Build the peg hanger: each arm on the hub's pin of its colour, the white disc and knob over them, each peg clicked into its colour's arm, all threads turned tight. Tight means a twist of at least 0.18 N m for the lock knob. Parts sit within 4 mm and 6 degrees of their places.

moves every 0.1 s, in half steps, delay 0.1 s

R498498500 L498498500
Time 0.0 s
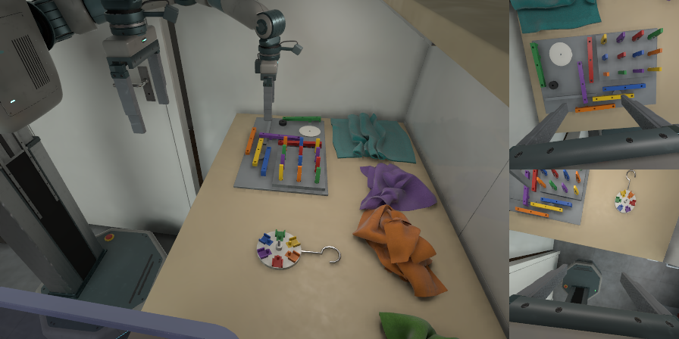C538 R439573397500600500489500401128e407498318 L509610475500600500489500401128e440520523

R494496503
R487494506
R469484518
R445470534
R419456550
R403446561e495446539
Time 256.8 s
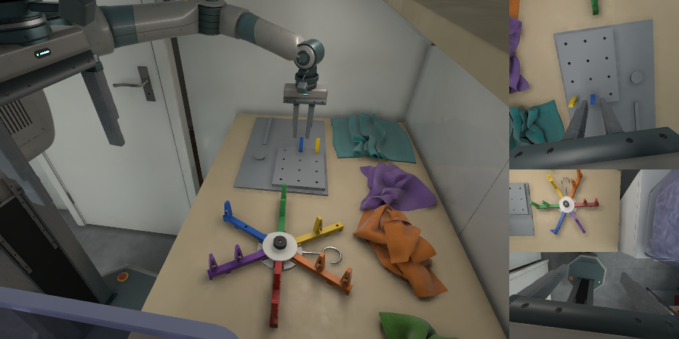C538 R436560332500600500468500405128e409482252 L535627459499600500401499515030e461538496

L501512496500502498500
L503528495500504498500
L502542498
L500546498e513518483
L498540498e510510486
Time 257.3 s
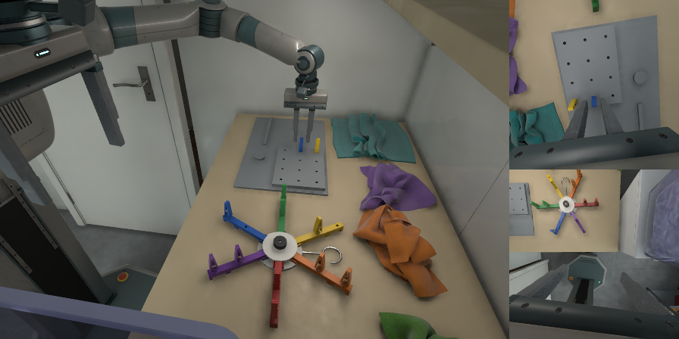C538 R436560332500600500468500405128e409482252 L536631458500600500401500516030e462540495

L498530498e508512488
L498518498e507510491
L496510499
hold
hold
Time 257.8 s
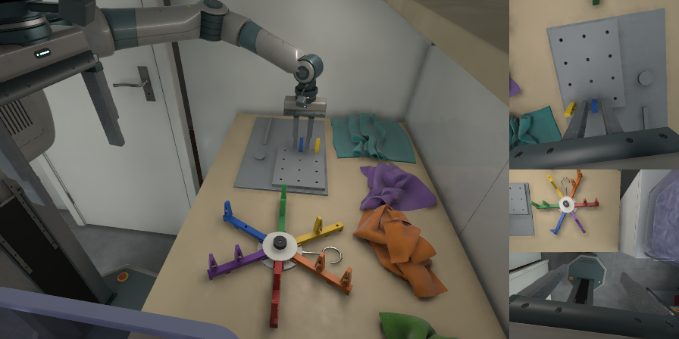C538 R436560332500600500468500405128e408482252 L536637458500600500401500517030e463542494

L498498500
L498498500500500500470
hold
hold
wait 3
L495476497
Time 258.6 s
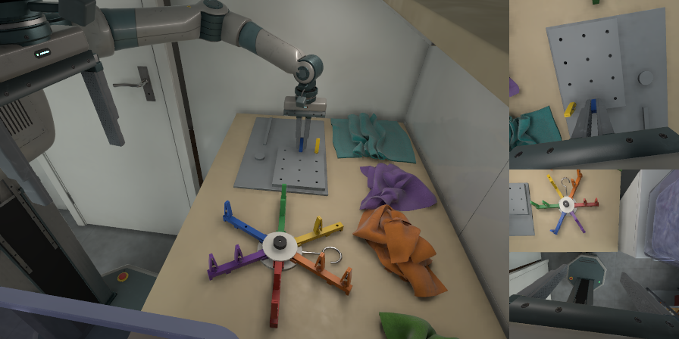C538 R436560332500600500468500405128e408482252 L536637458500600500401500517011e463542494

L495456493
L486438478500492500500
L472434456500484500500
L454448419500470500500e506476497
L438470387500460500500e511482484
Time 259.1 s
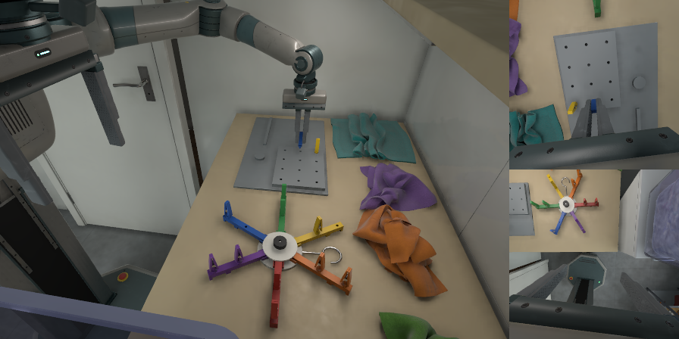C538 R436560332500600500468500405128e408482252 L534629454500600500401500511011e462539496

L426486363500452500500e522486472
L417496350500446500500e530492460
L412498345500444500500e536498451
L411498345498442500500e540496440
L411498345498442500500
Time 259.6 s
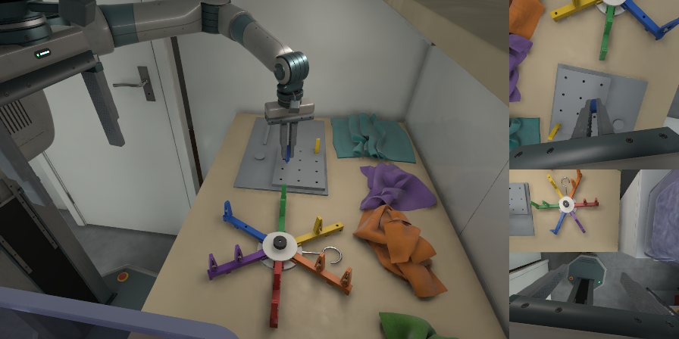C538 R436560332500600500468500405128e409482252 L519626427501600500403501478011e465536491

L412498343498442500500
L412498343498442502500
L412498343498442500500e553506396
L413498348498442500500e550506390
L418500356500446500500e547506386
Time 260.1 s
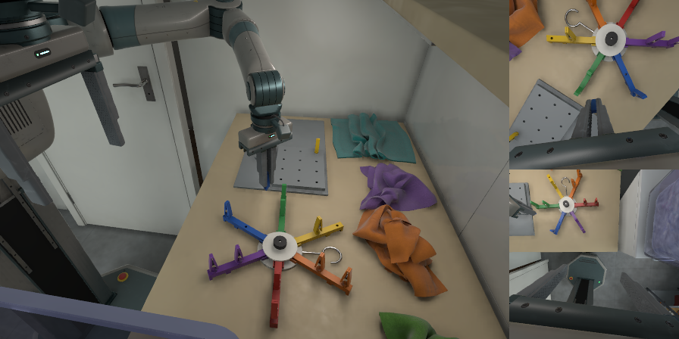C538 R436560332500600500468500405128e409482252 L502626396501600500419501442011e475536476

L430502376498454500500e537506396
L442502400498462500500
L460502434498474500500
L475500462
L487498482500492500500
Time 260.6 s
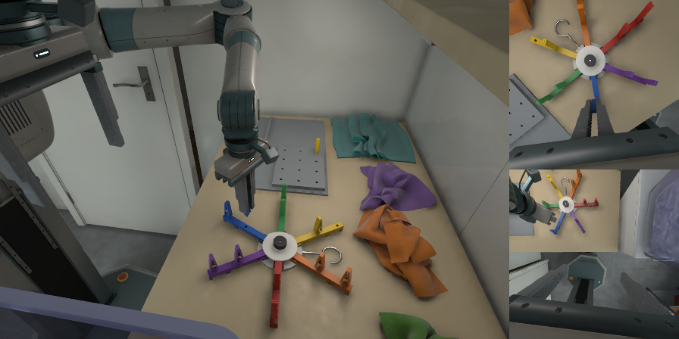C538 R436560332500600500468500405128e409482252 L490627374501600500438501422011e482537457

hold
hold
L498498498500500500500
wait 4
L498500502
hold
hold
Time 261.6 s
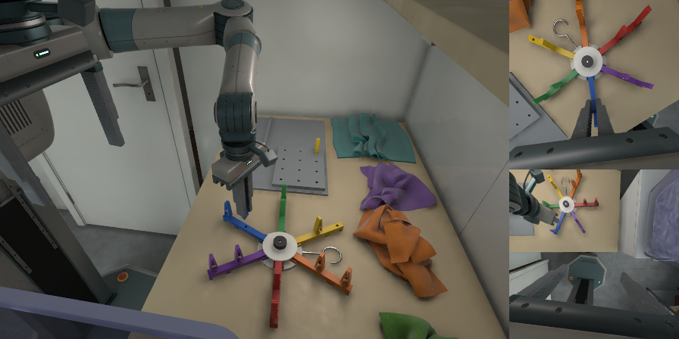C538 R436560332500600500468500405128e409482252 L490627373501600500440501420011e483537454

hold
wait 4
L500510500
L502522502498500502500
L502532502
L500534502
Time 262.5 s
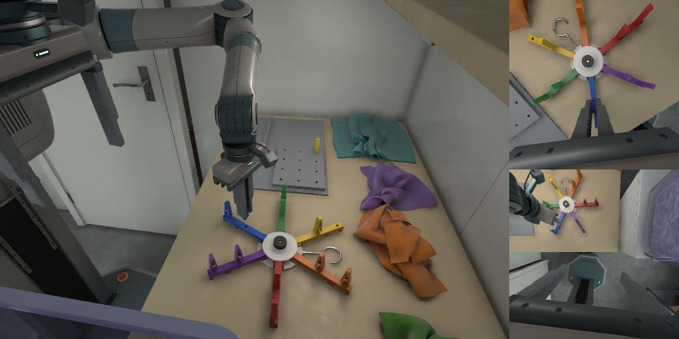C538 R436560332500600500468500405128e409482252 L490629373501600500440501420011e482538454

L498532500
L498528498
L498526498500500498500
L498526500
L498526500
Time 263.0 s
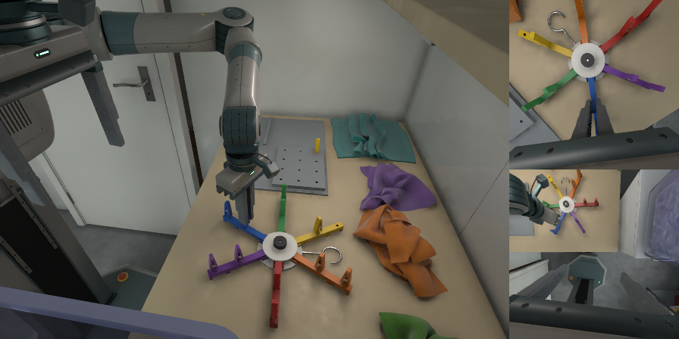C538 R436560332500600500468500405128e409482252 L490635373500600500440500420011e482542454

L498530500
L498530500
L498520500
L498512500
L498502500
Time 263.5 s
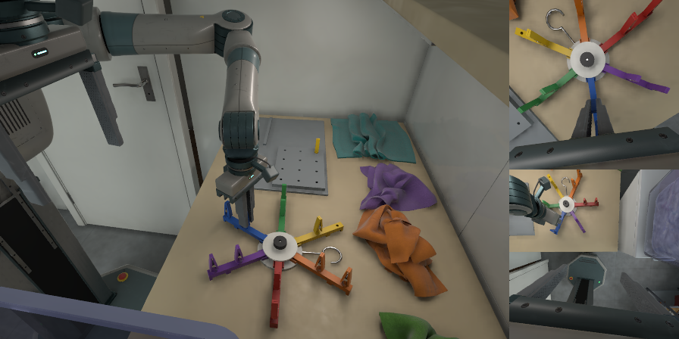C538 R436560332500600500468500405128e409482252 L490637373501600500440500420011e482544454

L498500500
hold
hold
hold
hold
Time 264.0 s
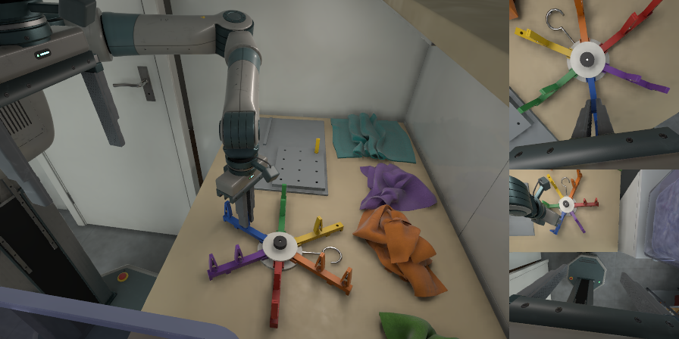C538 R436560332500600500468500405128e409482252 L490637373500600500440500420011e482544454

hold
L498500500500500500519
hold
hold
hold
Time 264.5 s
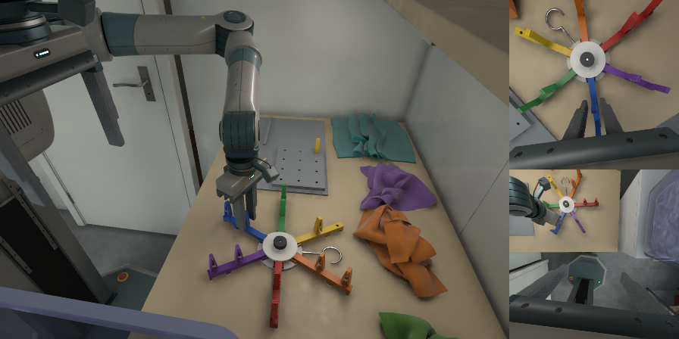C538 R436560332500600500468500405128e409482252 L490638373500600500440500420030e482544454

L498494500
L498478500e502484498
L498456502
L506432509500504500500
L514420522500508500500
L533432551500518500500
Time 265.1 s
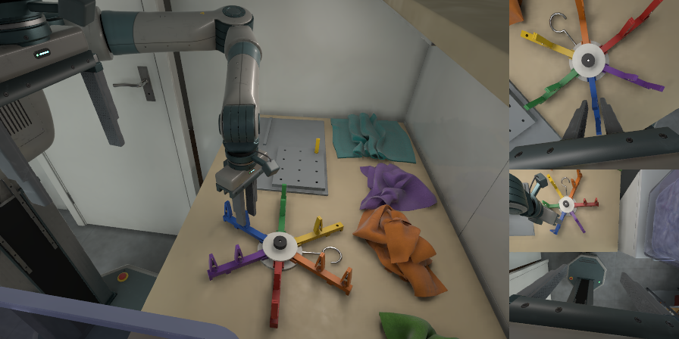C538 R436560332500600500468500405128e409482252 L491632374500600500439500420030e482540455

L552456580500530500500
L575478609500540500500e471488582
Re504500499 L586490625500546500500e466492585
L594496636500550500500e465494581
L595498640500552500500
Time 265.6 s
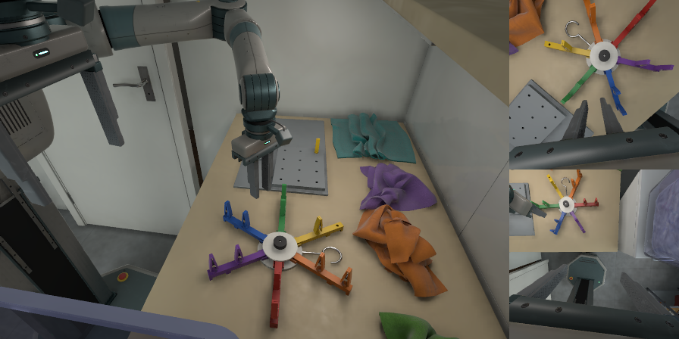C538 R436560332500600500468500405128e409482252 L502624389500600499425499434030e478535469

L595498640502552500500
L595498640502554498500
L595498640502554498500
L597498642502554498500e480506536
L597498642502552498500e488506524
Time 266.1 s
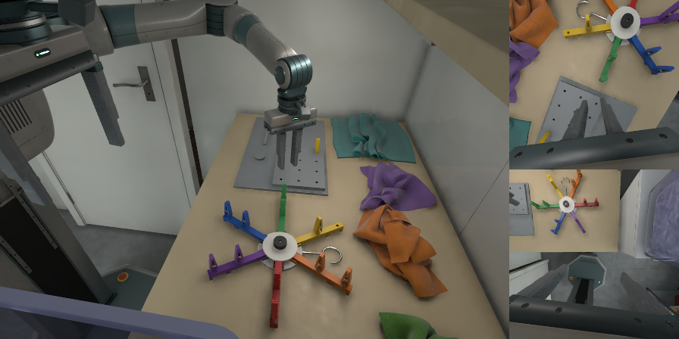C538 R436560332500600500468500405128e409482252 L521624417499600499406499465030e471536483

L595498640502552498500e496506511
L592500634502550500500e500510498
L586502625502548498500e508512488
L573508605502542498500
L557512584502534498500
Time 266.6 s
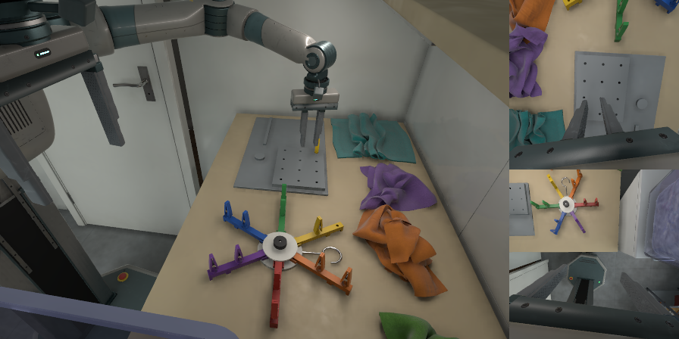C538 R436560332500600500468500405128e409482252 L541624445499600499400499499030e469537486

L538512556502522498500
L522508531502514498500
L508504513
hold
hold
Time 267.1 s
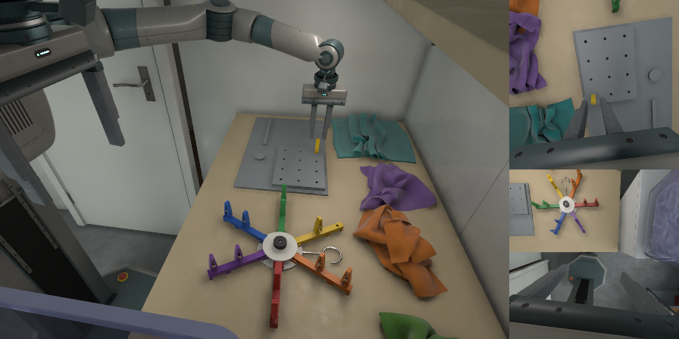C538 R436560332500600500468500405128e408482252 L549627456499600500401500515030e470540484

hold
hold
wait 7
L497512496
L497526496
L497542496
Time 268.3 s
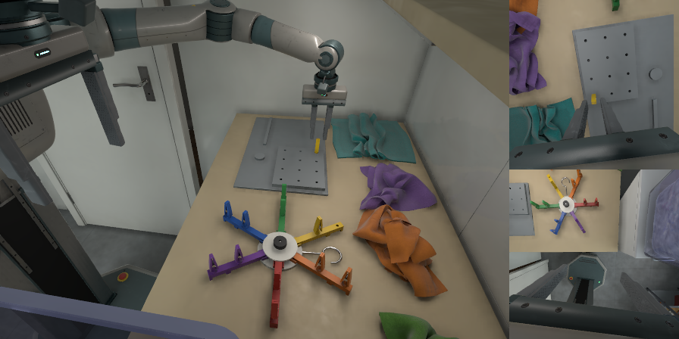C538 R436560332500600500468500405128e408482252 L549628456500600500401500516030e470540484

L497546496
L496540499
L496530499
L496518499
L498508498
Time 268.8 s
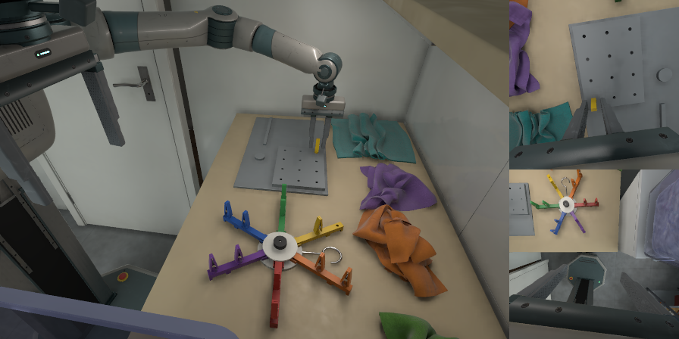C538 R436560332500600500468500405128e408482252 L549636456500600500401500516030e471544482

L498502498
hold
hold
L498498498500500500470
hold
hold
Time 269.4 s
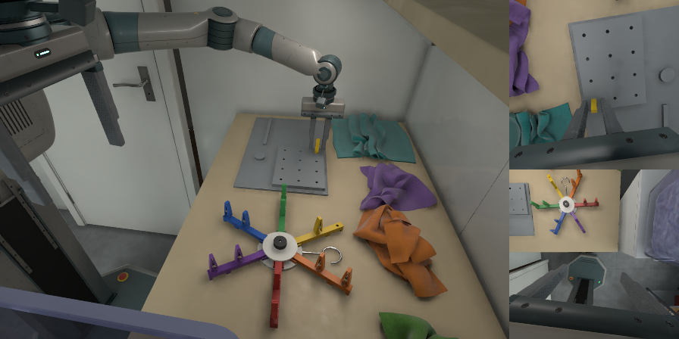C538 R436560332500600500468500405128e408482252 L549637456500600500401500516030e471545482

hold
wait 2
L496476499
L497456494500502500500
L496440476500510500500e507472493
L497436448500518500500e513466480
